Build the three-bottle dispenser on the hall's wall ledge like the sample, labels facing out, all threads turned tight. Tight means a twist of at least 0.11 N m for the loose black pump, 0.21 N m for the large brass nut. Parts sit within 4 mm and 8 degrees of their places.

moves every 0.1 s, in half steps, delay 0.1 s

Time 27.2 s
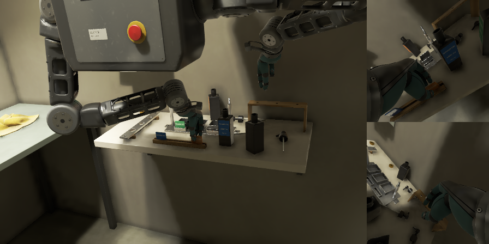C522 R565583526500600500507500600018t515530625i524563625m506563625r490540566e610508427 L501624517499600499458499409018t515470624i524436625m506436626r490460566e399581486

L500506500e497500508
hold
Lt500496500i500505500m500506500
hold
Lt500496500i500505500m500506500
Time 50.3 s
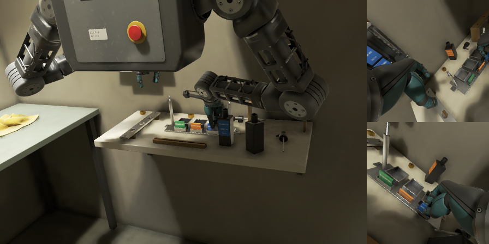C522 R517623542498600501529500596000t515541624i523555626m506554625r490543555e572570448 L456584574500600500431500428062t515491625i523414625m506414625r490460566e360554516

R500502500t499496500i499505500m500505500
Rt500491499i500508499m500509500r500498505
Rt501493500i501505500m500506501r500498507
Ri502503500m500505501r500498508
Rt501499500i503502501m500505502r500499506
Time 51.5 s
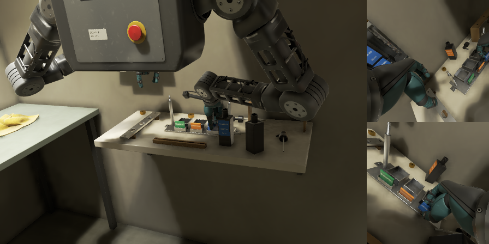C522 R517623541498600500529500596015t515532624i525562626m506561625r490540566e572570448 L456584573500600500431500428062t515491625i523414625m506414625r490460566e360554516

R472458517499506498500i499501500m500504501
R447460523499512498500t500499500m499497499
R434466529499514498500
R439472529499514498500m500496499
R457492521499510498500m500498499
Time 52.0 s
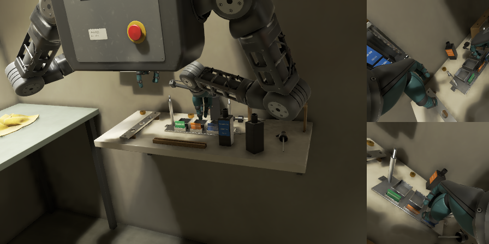C522 R506613547499600500537500593019t515531624i524564626m506565626r490540566e564573457 L456584574500600500431500428062t515491625i523414625m506414625r490460566e360554516

R474508511
R490512502499502498500
hold
hold
hold
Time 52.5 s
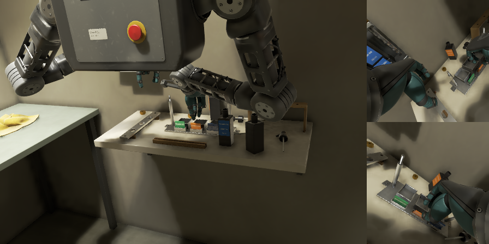C522 R501614549500600500540500591018t515530624i524564626m506563625r490540566e556575462 L456584574500600500431500428062t515491625i523414625m506414625r490460566e360554516

hold
R499514498e506498499
R498526496
R500532496
R498530496
R499528498
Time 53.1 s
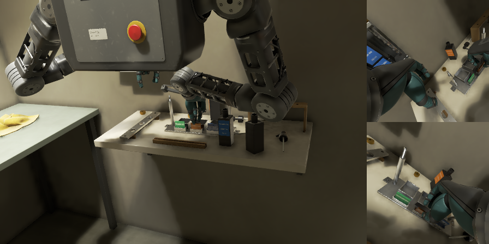C522 R501618548500600500540500592018t515530624i524564626m506563625r490540566e557575461 L456584574500600500431500428062t515491625i523414625m506414625r490460566e360554516

R500524500
R500514500
hold
hold
Rt500504500i500495500m500496500
hold
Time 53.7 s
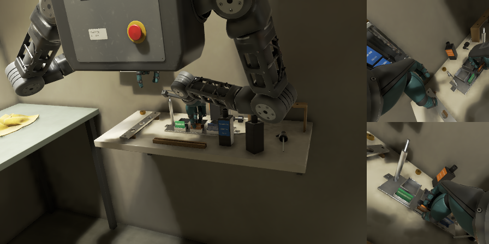C522 R501623548500600500540500591017t515530624i523562625m506562625r490540566e556575460 L456584574500600500431500428062t515491625i523414625m506414625r490460566e360554516

Rt500504500i500494500m500496500
Rt500504500i500494500m500496500
Rt500504500i500495500m500496500
Rt500504500i500494499m500496500
Rt500504500i500498499m500496500
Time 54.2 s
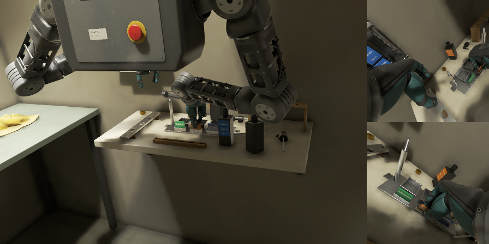C522 R501623548500600500540500591005t515536624i524555626m506557625r490540566e556575460 L456584574500600500431500428062t515491625i523414625m506414625r490460566e360554516

Rt500499500m500496500
Rt500507498i499495499m500498499
Rt502520492i497489496m499493495r500500498
Rt504531485i496484493m499488492r500500497
Rt504532484i495483492m499487492
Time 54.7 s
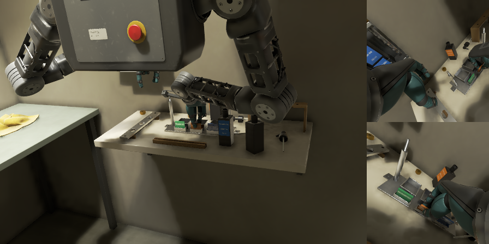C522 R501623548500600500540500591000t515539624i524553626m506553624r490540565e556575460 L456584574500600500431500428062t515491625i523414625m506414625r490460566e360554516

Rm499487492r500500497
Rr500500497
Rm499487493
Ri491484492r500500497
R497500497501498502500
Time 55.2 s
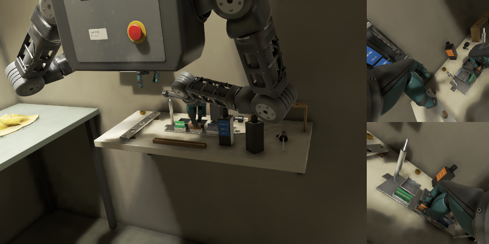C522 R501623549500600500541500591000t517539624i529551625m507552624r490540561e556575460 L456584574500600500431500428062t515491625i523414625m506414625r490460566e360554516

Ri493482491r500501497
R501500497500500500500
hold
R501500502r500501499
R502502504
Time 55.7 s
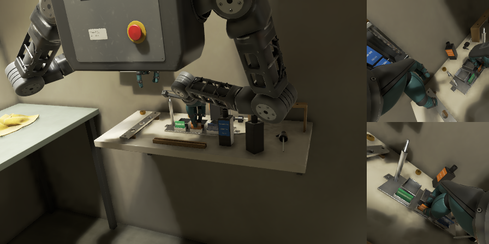C522 R501623548500600500540500592000t515540624i521553626m505553624r490541557e556575460 L456584574500600500431500428062t515491625i523414625m506414625r490460566e360554516

R502500505
R504500505t503523490i499484493m500490495r500501499
Rt501508497i500495498m500497498r499500500
Rt500499500i500501500m500501500r500499500
Rt500497500i499503500m500503500r500499501
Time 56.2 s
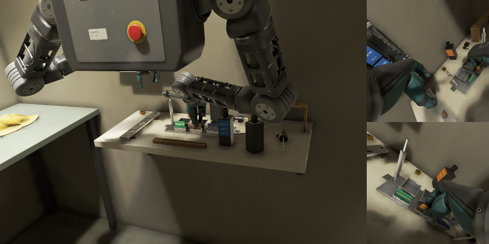C522 R501623549500600500540500592000t515539624i521553626m505554625r490542556e556575460 L456584574500600500431500428062t515491625i523414625m506414625r490460566e360554516

Rt500495500i499505500m500505500
Rt500493500i500510500m500508500r500499504
Rt500495501i502506500m501506501r500499505
Ri502506500m501505501r500499506
Rm501505502r500500505
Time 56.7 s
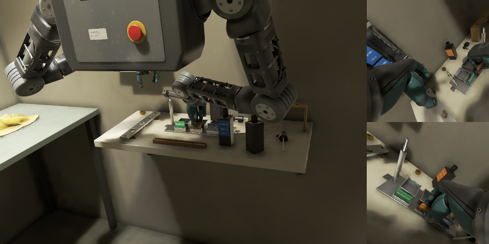C522 R501623549500600500540500592012t514532624i521559625m505559624r490540560e556575460 L456584573500600500431500428062t515491625i523414625m506414625r490460566e360554516

R500500504i502505501r500500504
Ri503506501m501506502
Ri503506502
Ri503506502m501507503r500500501
Ri503506502m501508503
Ri502507502 Lt500503500i499497501m500505498
Rm501508503 Lt500509500i497490501m499519490
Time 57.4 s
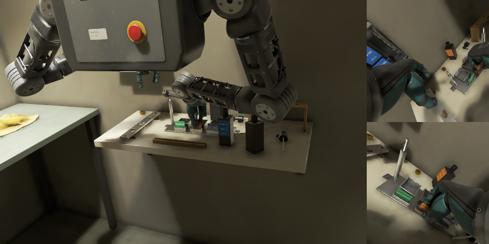C522 R501623549500600500540500591014t515531625i524560625m506560624r490540566e556575460 L456584573500600500431500428062t515491625i523414625m506414625r490460566e360554516

Ri501508502m501509503 Lt500516500i494484500m499537470
Lt500517498i494486498m500535456
Ri501508502m501509503 Li495491498m501520462
Ri501508502m501509503 Lt500506499
Rm501510503 Lm500501493
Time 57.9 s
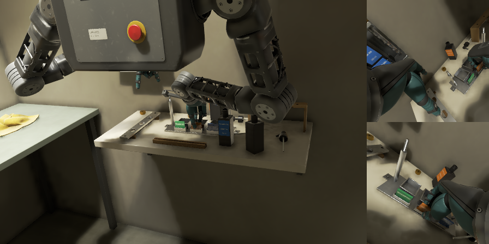C522 R501623549500600500540500591014t515531625i524560625m506560625r490540566e556575460 L456584573500600500431500428067t515508624i517398625m506455587r490460566e360554516

Ri501509502 Lm500500498
hold
R503498507 L499500503t500495501i499505501
R503488507m501510503 L494506507499494498500t500484501i499512501
R503472507 L486516513499486498500i500512500
R502452505m500506502 L478526519500476496500t500488500i500508499
